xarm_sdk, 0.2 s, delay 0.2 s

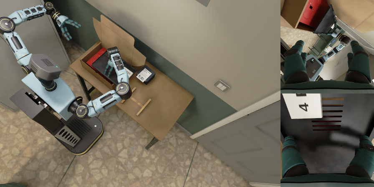R 499 -93 149, 1 0 -100, -100 0 -1, 112, tips 19 -86 121, 19 84 121, -19 84 121, -19 -86 120. L 454 249 327, 6 -90 -44, 60 -31 73, 112, tips 19 66 131, 19 -66 131, -19 -66 131, -19 67 131. Base. Camera -50 -628 1486, 35 17 -92, 62 -78 10
right.set_servo_cartesian([498.6, -92.9, 148.8, -179.7, 0.2, -90.1])
right.set_gripper_position(850)
right.move_thumb(18.6, -85.8, 120.6)
right.move_index(18.6, 83.6, 121.2)
right.move_middle(-18.6, 83.7, 121.1)
right.move_ring(-18.6, -85.7, 119.6)
left.set_servo_cartesian([453.9, 249.0, 327.0, 120.7, 31.4, 21.3])
left.set_gripper_position(850)
left.move_thumb(18.7, 66.1, 131.2)
left.move_index(18.6, -66.1, 131.0)
left.move_middle(-18.6, -66.0, 130.8)
left.move_ring(-18.6, 66.6, 131.3)
base.move(0.0, 0.0, 0.0)

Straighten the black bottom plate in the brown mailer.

right.set_servo_cartesian([490.0, -190.5, 151.9, -180.0, -0.2, -90.2])
right.move_thumb(17.6, -105.9, 97.6)
right.move_index(18.6, 118.2, 71.5)
right.move_middle(-18.6, 118.2, 71.5)
right.move_ring(-18.6, -117.9, 71.6)
left.set_servo_cartesian([478.7, 171.4, 260.7, 133.0, 10.9, 18.2])
left.move_thumb(18.7, 66.0, 131.2)
left.move_index(18.6, -66.5, 131.0)
left.move_middle(-18.6, -65.9, 130.9)
left.move_ring(-18.6, 66.5, 131.4)
base.move(0.0, 0.1, 0.0)
